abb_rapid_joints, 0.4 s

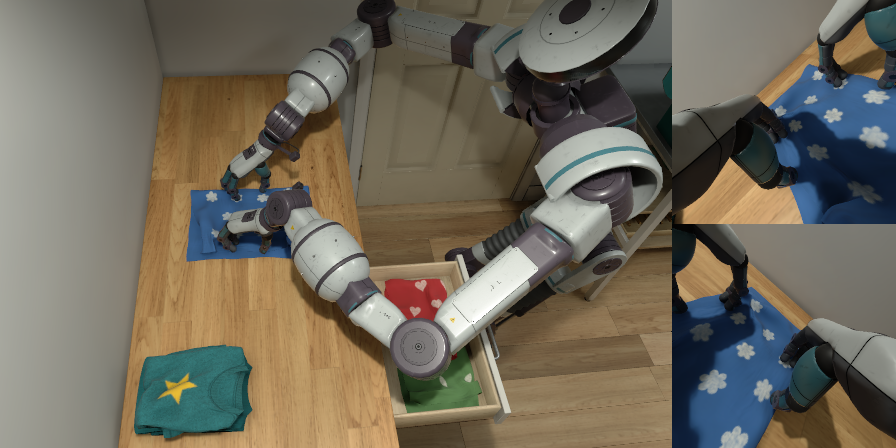R joints 103 50 -91 101 49 -52 51, 800 -190 821, 1 -1 -100, 97 23 1, 57, tips 21 19 153, 30 97 155, 6 97 154. L joints 89 31 -71 97 37 -68 48, 804 6 822, 2 0 -100, -96 29 -2, 58, tips 21 -19 153, 30 -97 155, 6 -98 155. Torso joints 422. Base. Camera 726 866 2019, -11 -60 -79, -99 11 5
T_ROB_R: MoveAbsJ [102.9,50.0,-91.0,100.7,48.7,-52.5,51.0], vmax, fine, tool0;
T_ROB_R: g_MoveTo 57.4;
T_ROB_R: Set_thumb [20.7,19.2,153.4];
T_ROB_R: Set_index [29.9,96.9,154.8];
T_ROB_R: Set_middle [5.9,97.1,154.4];
T_ROB_L: MoveAbsJ [88.6,31.0,-71.5,97.0,37.3,-68.0,48.3], vmax, fine, tool0;
T_ROB_L: g_MoveTo 58.0;
T_ROB_L: Set_thumb [21.0,-19.1,153.1];
T_ROB_L: Set_index [29.6,-97.3,154.5];
T_ROB_L: Set_middle [5.8,-97.7,154.9];
Set_torso [421.9];
Set_base [0.0,0.0,0.0];

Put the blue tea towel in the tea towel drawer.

T_ROB_R: MoveAbsJ [102.6,50.0,-91.1,100.5,48.3,-52.1,51.2], vmax, fine, tool0;
T_ROB_R: g_MoveTo 48.5;
T_ROB_R: Set_thumb [20.9,23.9,153.0];
T_ROB_R: Set_index [29.9,91.8,154.8];
T_ROB_R: Set_middle [5.9,92.0,154.3];
T_ROB_L: MoveAbsJ [88.3,31.0,-71.6,96.8,36.8,-67.7,48.5], vmax, fine, tool0;
T_ROB_L: g_MoveTo 49.5;
T_ROB_L: Set_thumb [21.9,-23.2,152.9];
T_ROB_L: Set_index [29.6,-92.2,154.5];
T_ROB_L: Set_middle [5.8,-92.7,153.9];
Set_base [0.0,0.1,0.0];
